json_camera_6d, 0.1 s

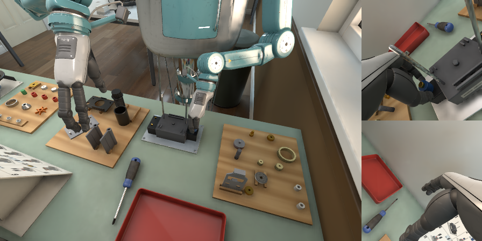R -187 -32 381, -1 67 74, -5 74 -67, 96, tips 15 -12 123, 21 106 124, 4 106 125. L 49 19 651, -1 67 74, 28 -71 65, 13, tips 15 -29 125, 15 -69 125, 7 -44 67. Base. Camera 567, 1 -67 -74
{"right": {"position": [-0.187, -0.032, 0.381], "rotation": [0.999, 0.043, -0.030, -0.052, 0.740, -0.671], "gripper": 0.096, "thumb": [0.015, -0.012, 0.123], "index": [0.021, 0.106, 0.124], "middle": [0.004, 0.106, 0.125]}, "left": {"position": [0.049, 0.019, 0.651], "rotation": [-0.960, -0.213, 0.184, 0.281, -0.708, 0.647], "gripper": 0.013, "thumb": [0.015, -0.029, 0.125], "index": [0.015, -0.069, 0.125], "middle": [0.007, -0.044, 0.067]}, "base": [0.000, 0.000, 0.000]}

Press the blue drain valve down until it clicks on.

{"right": {"position": [-0.187, -0.032, 0.381], "rotation": [0.999, 0.043, -0.030, -0.052, 0.740, -0.671], "gripper": 0.096, "thumb": [0.015, -0.012, 0.123], "index": [0.021, 0.106, 0.124], "middle": [0.004, 0.106, 0.125]}, "left": {"position": [0.049, 0.019, 0.650], "rotation": [-0.960, -0.213, 0.184, 0.281, -0.708, 0.648], "gripper": 0.015, "thumb": [0.015, -0.026, 0.125], "index": [0.015, -0.068, 0.125], "middle": [0.007, -0.043, 0.072]}, "base": [0.000, 0.000, 0.000]}
